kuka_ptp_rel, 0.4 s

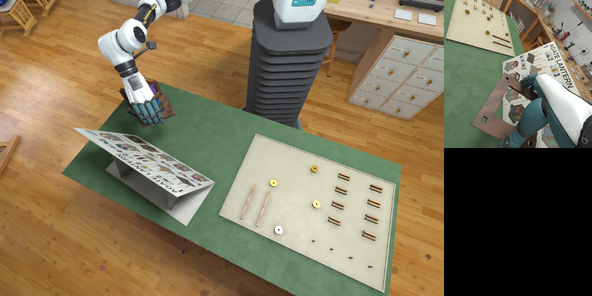R joints 10 81 85 102 -67 -38, 434 -565 210, 0 0 -100, 87 49 0, 96, tips 15 -22 118, 21 113 121, 5 112 122, -12 112 118, -28 103 103. Torso joints 352. Base. Camera 928 -298 823, -47 -3 -88, 1 100 -4

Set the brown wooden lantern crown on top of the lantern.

PTP_REL {A1 0.08, A2 -0.08, A3 -0.08, A4 -0.05, A5 -0.08, A6 -0.05}
SET_base({forward -20.2, left 5.7, turn_left -11.57})
